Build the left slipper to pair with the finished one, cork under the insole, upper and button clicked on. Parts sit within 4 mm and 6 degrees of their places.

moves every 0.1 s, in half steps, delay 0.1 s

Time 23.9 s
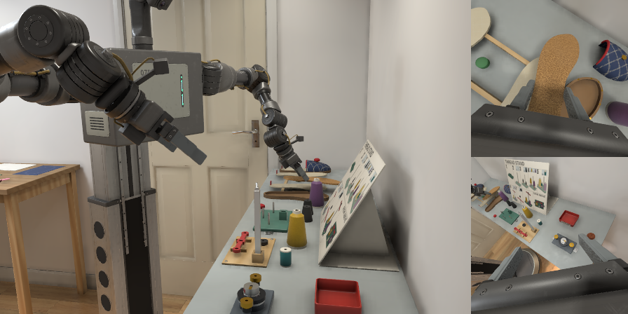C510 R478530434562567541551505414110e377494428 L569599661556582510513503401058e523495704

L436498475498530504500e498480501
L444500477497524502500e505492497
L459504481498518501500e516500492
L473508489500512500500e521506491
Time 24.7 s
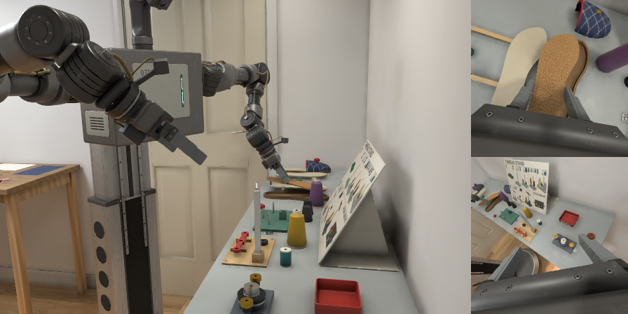C510 R478530434562567541551505414110e377494428 L552599655554584494487502401058e524492703

hold
L498502489
L496502479
L492504467e533522478
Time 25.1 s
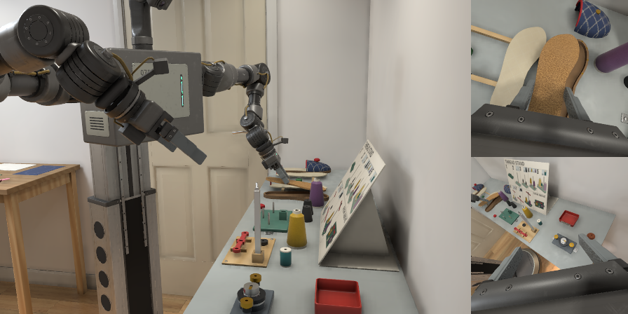C510 R478530434562567541551505414110e377494428 L552600654554584494487502401058e525493703

L490506463e541530471
L492510469e536530474
L495510482e526524481
L497512492
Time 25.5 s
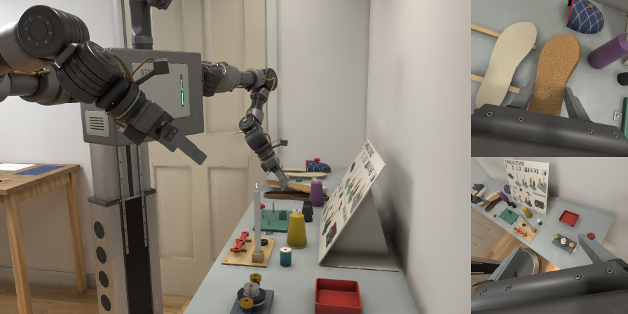C510 R478530434562567541551505414110e377494428 L551601647554584494487502401058e532498698

L499516498499500498500
L503516498
L506514498498500497500
L508512497499500496500
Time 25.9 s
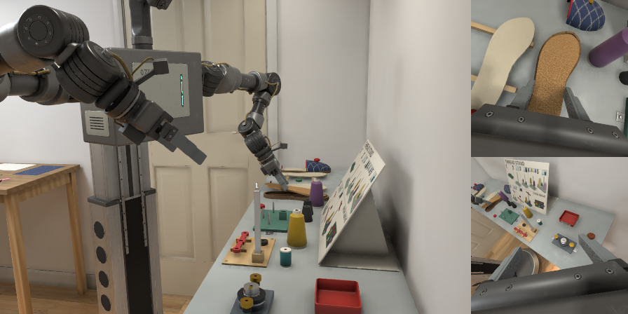C510 R478530434562567541551505414110e377494428 L551604647555583494487501401058e535502695

L506512498498502494500e510526486
L503510498497500492500e507536488
L500510500497500492500e507536488
L500506500
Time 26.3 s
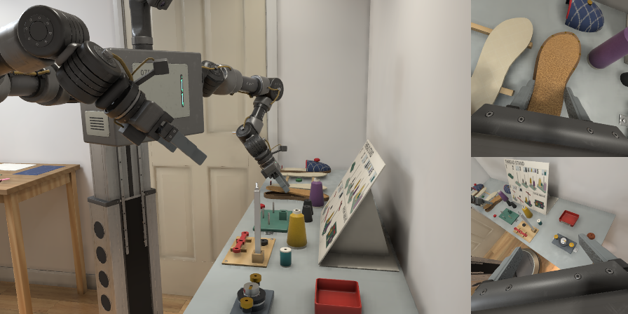C510 R478530434562567541551505414110e377494428 L551607646559581492487500401058e538509692

L501502502501500497500
hold
L500500500
hold
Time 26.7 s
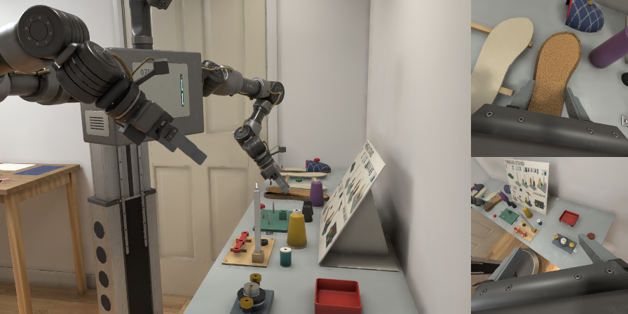C510 R478530434562567541551505414110e377494428 L551607646559580492487501401058e538511691

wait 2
L502502499501500497500
L502506499498500494500
L500510500498500494500
L500510500498500494500
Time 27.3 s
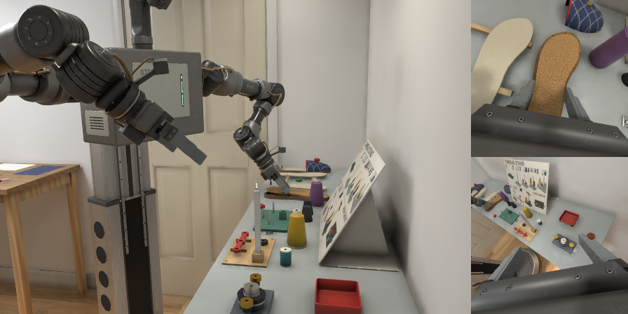C510 R478530434562567541551505414110e377494428 L552608646561579492487500401058e539513690

L500508500499500496500
hold
hold
hold
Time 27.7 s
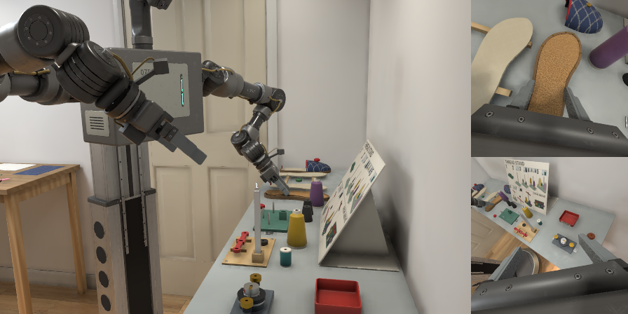C510 R478530434562567541551505414110e377494428 L552609646563577492487500401058e539517689

hold
L500500500500500500514
hold
hold
hold
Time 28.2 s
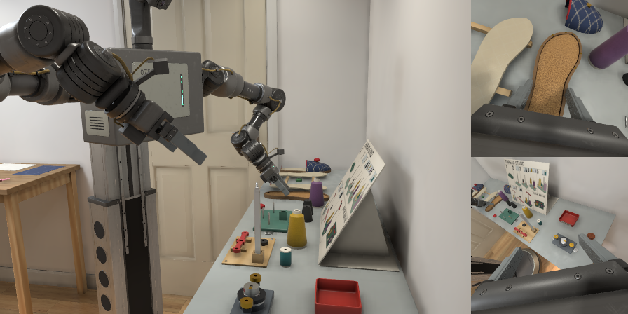C510 R478530434562567541551505414110e377494428 L552609646563577492487500401072e539517689

hold
hold
L500490500e494492509
L501480504e489482517
L502470525e484452530
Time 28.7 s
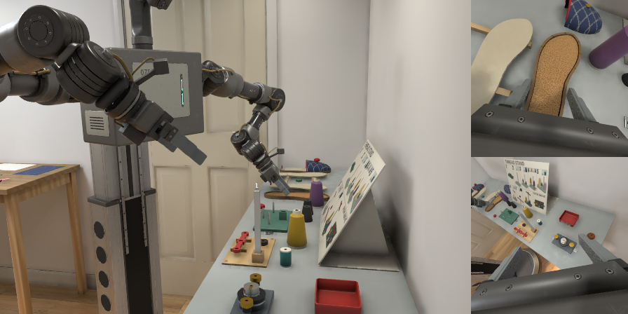C510 R478530434562567541551505414110e377494428 L552608646563577492487500401072e539517689

L506464549
L508466574499502503500
L508474588501502504500
L508482593502500506500
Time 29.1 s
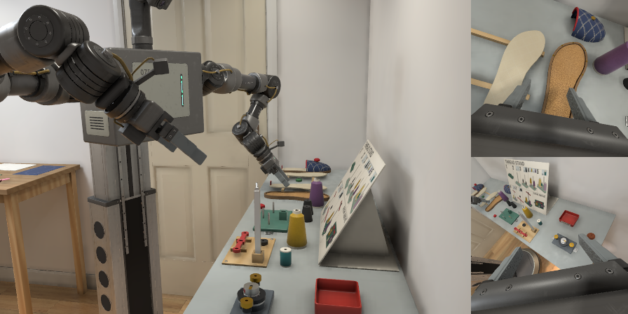C510 R478530434562567541551505414110e377494428 L553601660562578491486500401072e533498697

L508488581501500504500
L508490567501500504500
L506494553
L503496537
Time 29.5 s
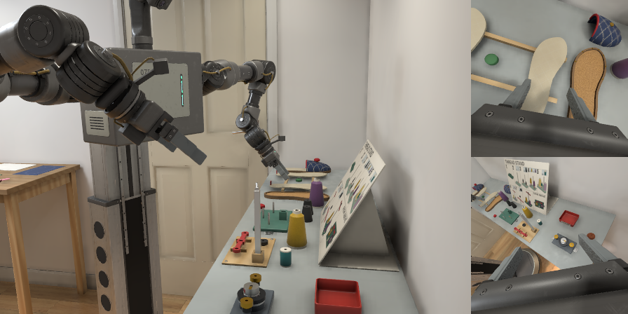C510 R478530434562567541551505414110e377494428 L555599674560580492486500401072e530487699

L503498522
L502498511
Le493496504
hold
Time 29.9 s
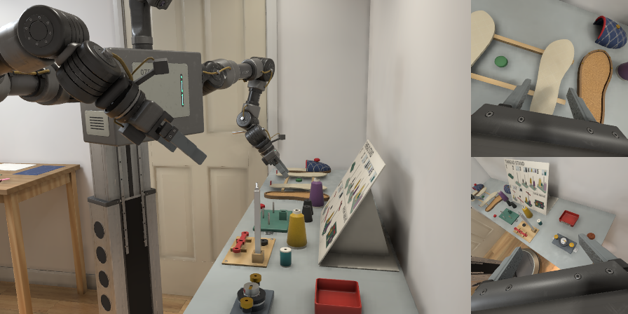C510 R478530434562567541551505414110e377494428 L555599677560580492486500401072e529485700

L499500498
hold
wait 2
L504508499
L509518499500502500500
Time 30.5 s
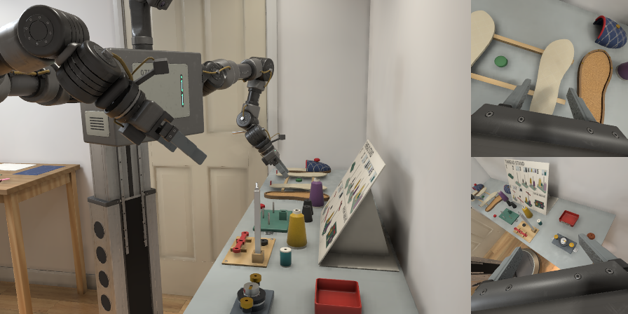C510 R478530434562567541551505414110e377494428 L555599677560580492486500401072e529485700

L512532497
L515540497
L511540498498500501500
L504534499
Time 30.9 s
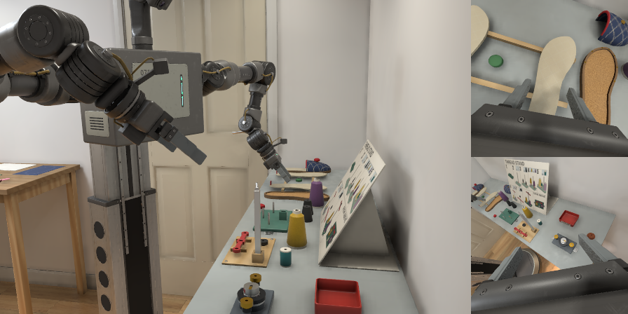C510 R478530434562567541551505414110e377494428 L558605676560580491485500401072e531492699

L500524500
L498514501
hold
L500502500
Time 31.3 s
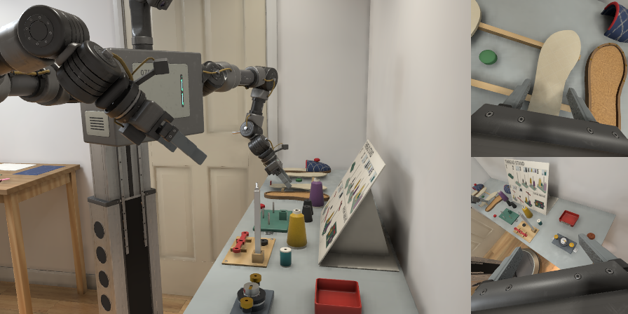C510 R478530434562567541551505414110e377494428 L558610676559580490485499401072e532496698

hold
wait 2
L500498500500500500468
hold
hold
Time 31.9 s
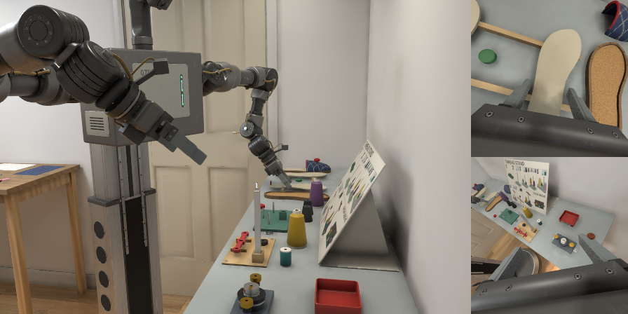C510 R478530434562567541551505414110e377494428 L558610676559580491485499401060e532495698

hold
hold
hold
hold
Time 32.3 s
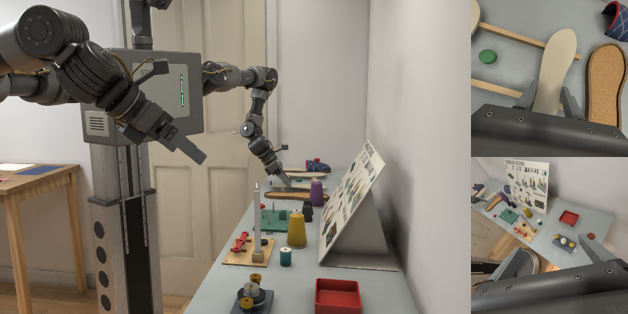C510 R478530434562567541551505414110e377494428 L558610676559580491485499401044e532495698

hold
hold
L499492498
L498480494
L493470476
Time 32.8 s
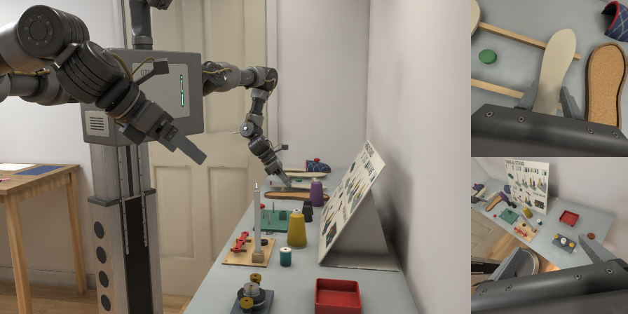C510 R478530434562567541551505414110e377494428 L558609676559580491485499401043e532495698

L487468451501500502500
L479476425
L477488410499500503500
L477500407
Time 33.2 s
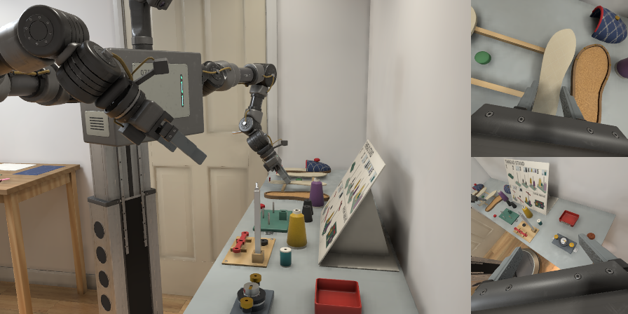C510 R478530434562567541551505414110e377494428 L555604667559580491485500401043e531492699

L481506417499502503500
L483512434
L486514449
L491514468
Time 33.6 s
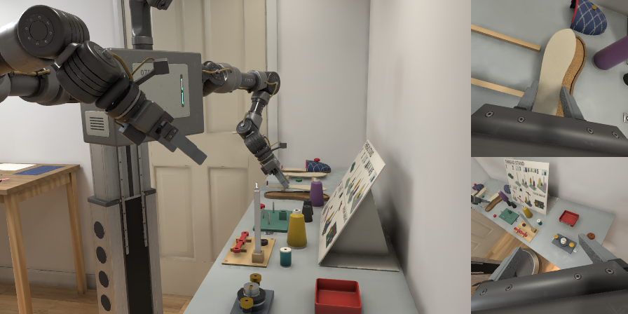C510 R478530434562567541551505414110e377494428 L551605650557581491484500401043e535502696

L496512483
hold
hold
L500500500
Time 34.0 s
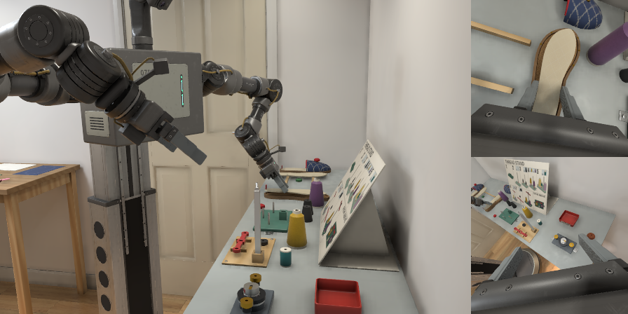C510 R478530434562567541551505414110e377494428 L550607646557581491484500401043e536508693

hold
hold
L504502499499500503500
L507506500
L507508500
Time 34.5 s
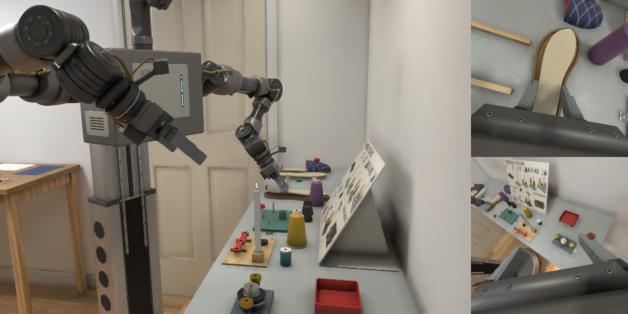C510 R478530434562567541551505414110e377494428 L551608646556582490484499401043e536507694

L504508499
L503506498
L502504499501500497500
hold
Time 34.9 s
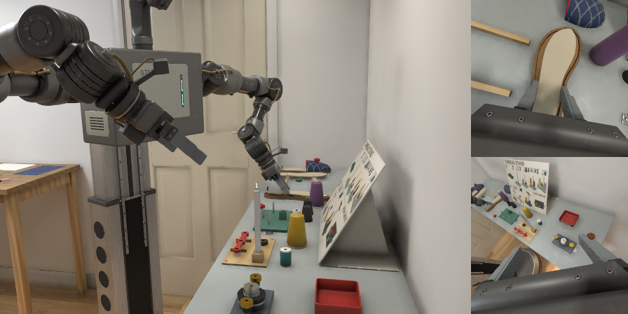C510 R478530434562567541551505414110e377494428 L552609646557582490484499401043e537508693

hold
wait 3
L500500500500500500521
hold
hold
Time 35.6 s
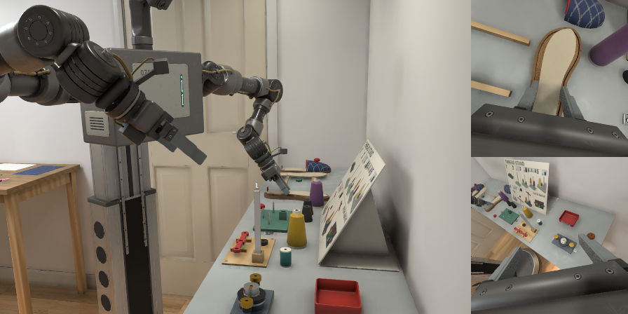C510 R478530434562567541551505414110e377494428 L552609646557581491484500401043e537509693

hold
hold
hold
hold
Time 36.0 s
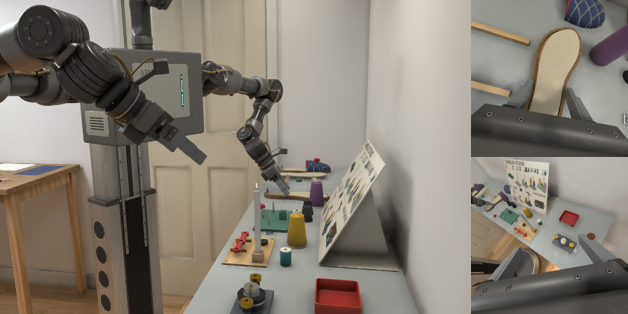C510 R478530434562567541551505414110e377494428 L552609646557581491484500401064e537509693

hold
L500486500500500500540
L504472499500502500540
L514462493499512498540
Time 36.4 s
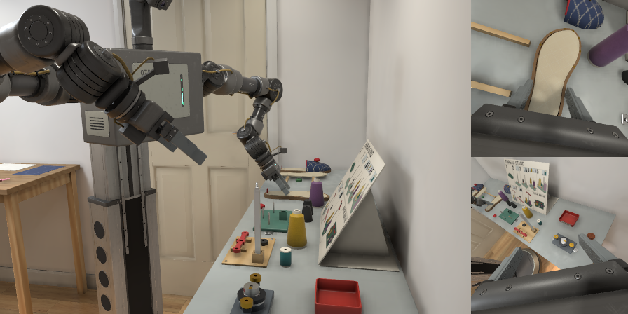C510 R478530434562567541551505414110e377494428 L552607646557581490484500401070e536506694

L526462488499524498540
L533466485497534499500
L538470485497540499500
L537474483497542499500
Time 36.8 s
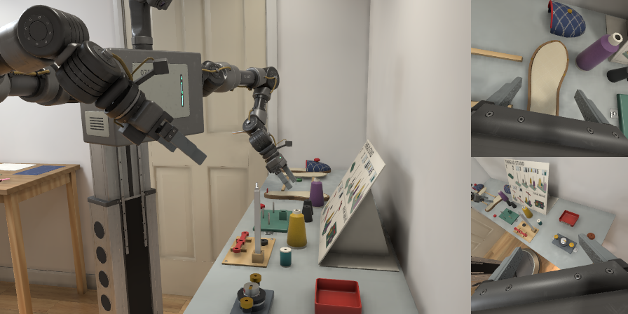C510 R478530434562567541551505414110e377494428 L557600643556581480467499406104e534497697

L537478483500542500500
L535480484500540500500e479470512
L535482484497540499500
L535484484497540499500
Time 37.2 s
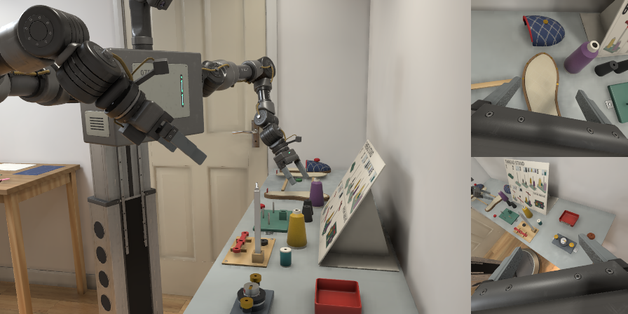C510 R478530434562567541551505414110e377494428 L565596640548580464442499419110e530487700

L535486484497542499500
L537488483499540498500
L537488483499540498500
L538490482499540498500
